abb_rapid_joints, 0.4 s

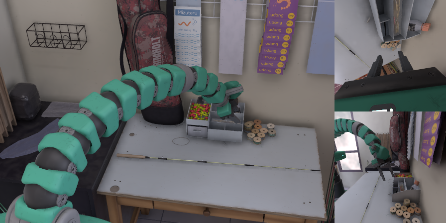R joints 12 27 9 8 -25 12 73, 786 -423 751, 39 -46 -80, 92 15 37, 44. Torso joints 234. Camera -613 -459 1766, 79 17 -58, 19 -98 -4
MoveAbsJ [12.0,26.5,8.9,7.9,-25.3,11.7,72.9], vmax, fine, tool0;
g_MoveTo 44.1;
Set_torso [234.5];

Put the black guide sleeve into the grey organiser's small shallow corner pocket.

Stop;
